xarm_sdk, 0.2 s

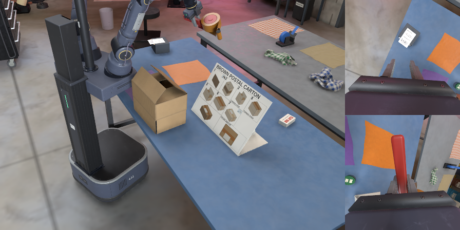R 508 -354 371, 42 -3 -91, 90 -7 42, 22. L 502 130 353, 26 0 -97, 1 -100 1, 40. Base. Camera -938 -1451 1083, 59 52 -61, 67 -74 1
right.set_servo_cartesian([508.2, -354.4, 370.6, 155.0, 0.0, 85.8])
right.set_gripper_position(168)
left.set_servo_cartesian([502.5, 130.0, 352.5, 179.7, -14.9, 0.4])
left.set_gripper_position(309)
base.move(0.0, 0.0, 0.0)

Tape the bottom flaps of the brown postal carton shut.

right.set_servo_cartesian([494.6, -322.9, 387.4, 150.4, 0.3, 87.8])
right.set_gripper_position(0)
left.set_servo_cartesian([502.4, 130.1, 352.6, 179.6, -15.0, 0.4])
base.move(0.1, 0.1, 0.0)
